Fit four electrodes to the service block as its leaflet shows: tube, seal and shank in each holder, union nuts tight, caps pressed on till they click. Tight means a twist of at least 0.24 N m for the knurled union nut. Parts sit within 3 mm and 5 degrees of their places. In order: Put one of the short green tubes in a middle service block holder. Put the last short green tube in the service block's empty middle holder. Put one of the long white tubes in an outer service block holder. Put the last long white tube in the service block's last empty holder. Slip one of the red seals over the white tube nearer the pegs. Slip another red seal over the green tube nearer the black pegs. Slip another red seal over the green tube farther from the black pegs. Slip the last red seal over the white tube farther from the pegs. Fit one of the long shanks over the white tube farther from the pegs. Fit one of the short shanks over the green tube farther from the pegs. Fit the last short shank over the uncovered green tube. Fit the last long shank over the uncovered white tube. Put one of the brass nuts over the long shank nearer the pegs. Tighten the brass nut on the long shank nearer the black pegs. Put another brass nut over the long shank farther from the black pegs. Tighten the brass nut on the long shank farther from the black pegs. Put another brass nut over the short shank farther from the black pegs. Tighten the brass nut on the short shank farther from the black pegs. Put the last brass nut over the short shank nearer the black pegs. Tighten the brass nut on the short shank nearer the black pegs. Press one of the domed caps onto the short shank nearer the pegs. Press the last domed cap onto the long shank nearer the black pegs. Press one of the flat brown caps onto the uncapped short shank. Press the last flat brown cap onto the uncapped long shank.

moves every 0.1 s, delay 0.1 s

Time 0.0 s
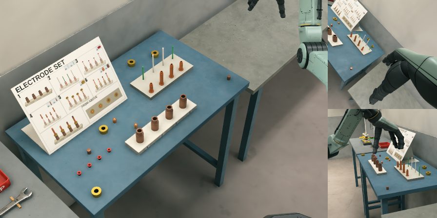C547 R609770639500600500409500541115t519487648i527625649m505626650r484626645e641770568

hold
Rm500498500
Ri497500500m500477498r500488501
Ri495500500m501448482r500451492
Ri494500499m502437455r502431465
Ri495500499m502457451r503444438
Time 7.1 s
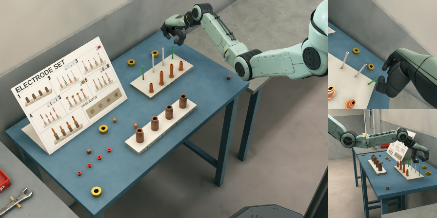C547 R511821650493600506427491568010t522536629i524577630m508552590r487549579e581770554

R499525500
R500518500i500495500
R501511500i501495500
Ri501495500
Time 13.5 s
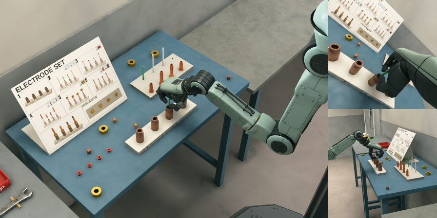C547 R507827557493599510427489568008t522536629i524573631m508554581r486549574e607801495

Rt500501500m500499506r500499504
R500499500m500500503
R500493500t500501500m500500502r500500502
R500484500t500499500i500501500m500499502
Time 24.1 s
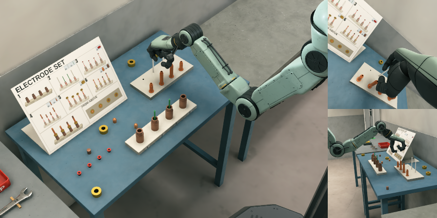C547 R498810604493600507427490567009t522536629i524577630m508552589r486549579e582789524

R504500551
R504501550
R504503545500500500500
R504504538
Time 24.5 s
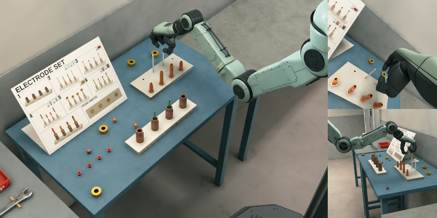C547 R499810626493600506427491568009t522536629i524577630m508552589r486549579e579781538

R502505529
R501507518
R500506509
hold
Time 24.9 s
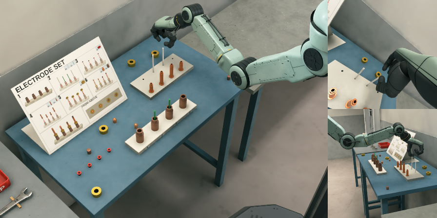C547 R500813638493600506427491568009t522536629i524577630m508552589r486549579e577774547

hold
hold
hold
R500506500
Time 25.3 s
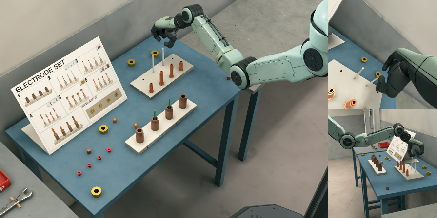C547 R500813638493600506427491568009t522536629i524577630m508552589r486549579e577774547

R500512501
R500519501
R500524501t500502500i500498500
R500523500t500505500i500495500
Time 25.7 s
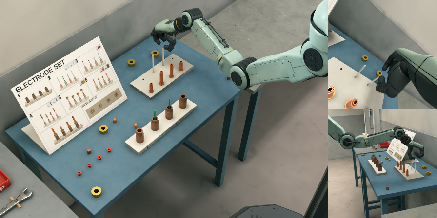C547 R500820639493600506427491568009t522536629i524577630m508552589r486549579e577774547

R500518500
R500512499i500495500
R500508499i500495500
Ri500495500
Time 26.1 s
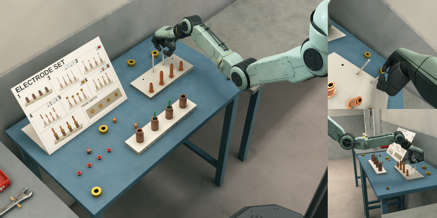C547 R500827639493600506427491568002t522541629i524571631m508552589r486549579e578774547

Rt500503500i501495500
Rt500504500i501495500
Rt500504500i500495500
R500500500t500500499i500499499
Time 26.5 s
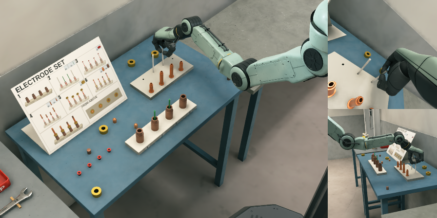C547 R500828638493600506427491568000t522543629i525565631m508552589r486549579e578775547

Rt501502498i501498498m500500499r500500499
R500499500t501504497i501496497m500500496r500500496
R500492500t501505498
R500483500i500496498m500500496r500500497
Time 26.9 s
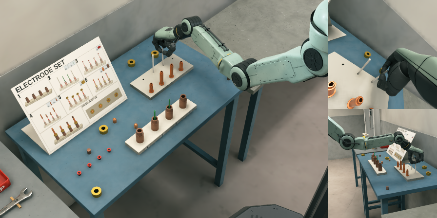C547 R500827638493600506427491568000t522544628i525564630m508552586r486549577e578775547

R500474499m500500496r500500497
R500468496i501496498m500500496r500500497
R500466487m500500496r500501497
R500467478m500500496r500501497
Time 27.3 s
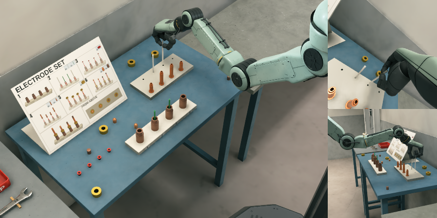C547 R500815637493600507427490568000t522544628i525564630m508552581r486549573e578775546

R499474469
R500483461t500505498m500501497r500501497
R505488454
R510490450
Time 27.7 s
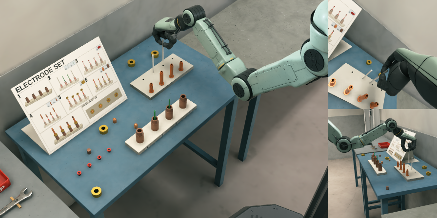C547 R501804622492599507427490568000t522544628i525564630m508553577r486551569e579780539

R515492449m500501499r500501499
R518493449
R521494451
R522495452
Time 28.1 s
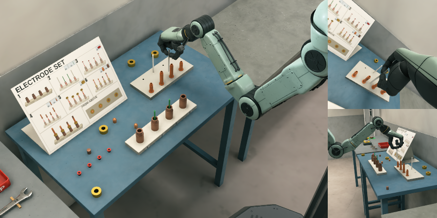C547 R508800600492599508427489568000t522544628i525564630m508554576r486552568e585790525

R522497452
R521500454
R519505461
R514509470
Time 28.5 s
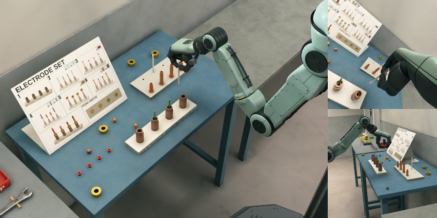C547 R518799580492599508427489568000t522544628i525564630m508554576r486552568e595797512

R509513481
R504513491
R501508497
hold
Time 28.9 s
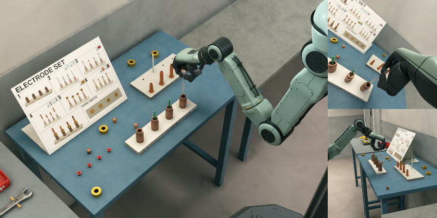C547 R521804573493600507427490568000t522544628i525564630m508554576r486552568e601799504

hold
hold
R501505500
R501509500500500501500
R501510500
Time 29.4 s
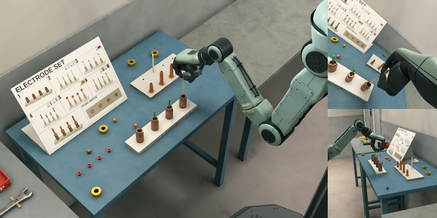C547 R522805573493600506427491568000t522544628i525564630m508554576r486552568e602800503

R501510499
R500515499501500500500
R499520500
R500522500
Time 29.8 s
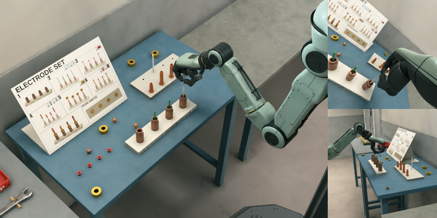C547 R522810573492599507427490568000t522544628i525564630m508554576r486552568e605800501

R500520500
R500515500t502504498
R500509500
R500504500
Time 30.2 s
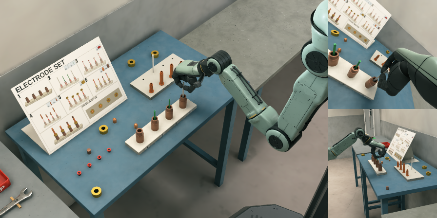C547 R522819573492599507427490568000t522544628i525564630m508554576r486552568e608801498

R500501500
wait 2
Rt500502499i500498499
Rt499500500i500499500
Rt500499500i500501500
hold
